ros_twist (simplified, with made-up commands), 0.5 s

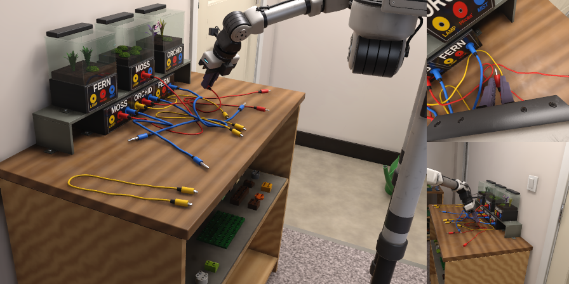R 720 -190 69, 45 -20 -87, -40 -92 0, 12. Camera 166 1032 525, 35 -83 -44, -91 -42 5

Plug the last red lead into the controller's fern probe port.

twist: {linear: {x: 0.081, y: 0.074, z: -0.034}, angular: {x: -0.01, y: 0.00, z: 0.70}}
gripper: {position: 0.000}
